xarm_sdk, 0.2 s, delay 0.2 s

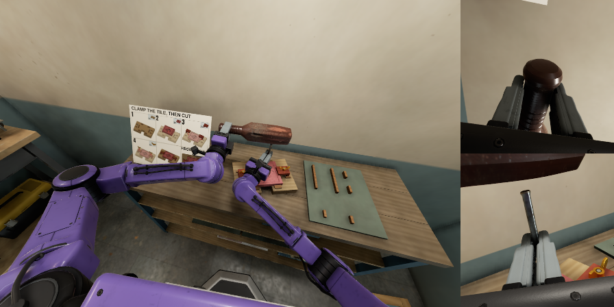R 610 -92 148, 89 -46 4, -46 -89 1, 7. L 612 90 264, 99 -13 2, -3 -4 100, 34. Base. Camera 130 12 649, 67 9 -73, 14 -99 0
right.set_servo_cartesian([609.6, -91.9, 147.8, 8.2, -87.7, 144.6])
right.set_gripper_position(66)
left.set_servo_cartesian([612.2, 89.5, 264.4, 88.8, -2.6, 82.3])
left.set_gripper_position(308)
base.move(0.0, 0.0, 0.0)

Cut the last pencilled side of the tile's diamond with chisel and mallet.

right.set_servo_cartesian([609.0, -92.1, 147.2, 3.7, -87.8, 149.1])
right.set_gripper_position(3)
left.set_servo_cartesian([612.6, 81.1, 393.1, 86.4, 8.0, 82.3])
left.set_gripper_position(0)
